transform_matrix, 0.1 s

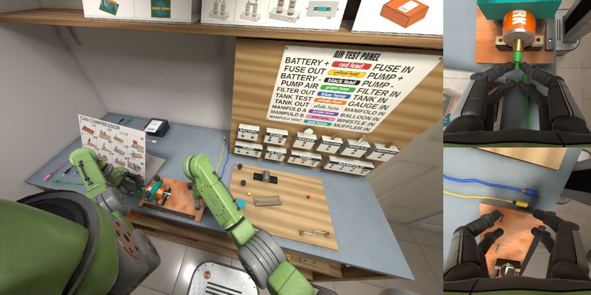R 377 166 76, 0 1 -100, -97 -24 0, 53, tips 18 -35 146, 18 34 147, -18 34 146, -18 -34 146. L 369 503 47, 7 -52 -85, -100 0 -9, 8, tips 19 12 147, 18 -13 147, -18 -8 146, -18 8 146. Base. Camera 109 22 747, 65 15 -74, 23 -97 0
right matrix: 0.243 -0.970 -0.003 0.377 -0.970 -0.243 0.005 0.166 -0.006 0.002 -1.000 0.076; gripper: 0.053; thumb: 0.018 -0.035 0.146; index: 0.018 0.034 0.147; middle: -0.018 0.034 0.146; ring: -0.018 -0.034 0.146
left matrix: -0.048 -0.996 0.071 0.369 -0.854 0.004 -0.521 0.503 0.519 -0.085 -0.851 0.047; gripper: 0.008; thumb: 0.019 0.012 0.147; index: 0.018 -0.013 0.147; middle: -0.018 -0.008 0.146; ring: -0.018 0.008 0.146
base: 0.000 0.000 0.000

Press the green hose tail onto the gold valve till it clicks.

right matrix: 0.254 -0.967 -0.009 0.393 -0.967 -0.254 -0.006 0.108 0.004 0.010 -1.000 0.085; gripper: 0.056; thumb: 0.019 -0.036 0.146; index: 0.018 0.036 0.147; middle: -0.018 0.036 0.146; ring: -0.018 -0.036 0.146
left matrix: -0.048 -0.996 0.071 0.369 -0.855 0.004 -0.518 0.504 0.516 -0.086 -0.852 0.048; gripper: 0.021; thumb: 0.019 0.019 0.147; index: 0.018 -0.019 0.147; middle: -0.018 -0.018 0.147; ring: -0.018 0.018 0.147
